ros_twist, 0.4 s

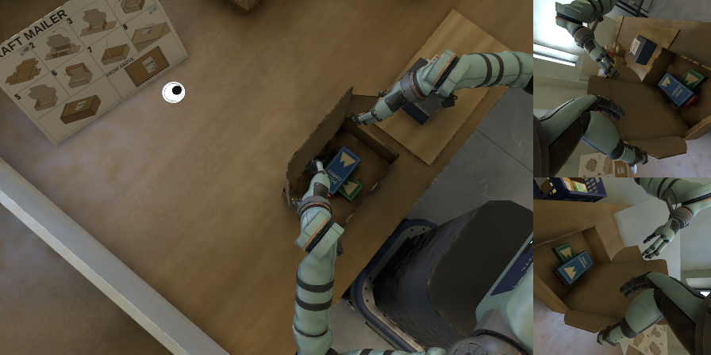R 509 -96 227, 48 -6 -87, 11 99 0, 68, tips 12 -1 105, 18 80 106, 4 80 106. L 505 141 246, 45 6 -89, -24 97 -6, 65, tips 14 0 105, 18 -77 105, 4 -79 105. Base. Camera 417 379 1422, 13 -17 -98, -77 -64 0

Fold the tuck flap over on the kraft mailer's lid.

right_twist: {linear: {x: -0.104, y: -0.007, z: -0.025}, angular: {x: 0.00, y: -0.01, z: 0.27}}
right_gripper: {position: 0.060}
right_thumb: {thumb_x: 0.001, thumb_y: 0.010, thumb_z: 0.001}
right_index: {index_x: 0.000, index_y: -0.013, index_z: 0.000}
right_middle: {middle_x: 0.001, middle_y: -0.010, middle_z: 0.000}
left_twist: {linear: {x: -0.034, y: -0.043, z: 0.070}, angular: {x: -0.33, y: 0.18, z: 0.79}}
left_gripper: {position: 0.057}
left_thumb: {thumb_x: -0.003, thumb_y: -0.005, thumb_z: -0.001}
left_index: {index_x: -0.001, index_y: 0.012, index_z: 0.001}
left_middle: {middle_x: 0.000, middle_y: 0.018, middle_z: 0.000}
cmd_vel: {linear: {x: 0.000, y: 0.000}, angular: {z: 0.000}}
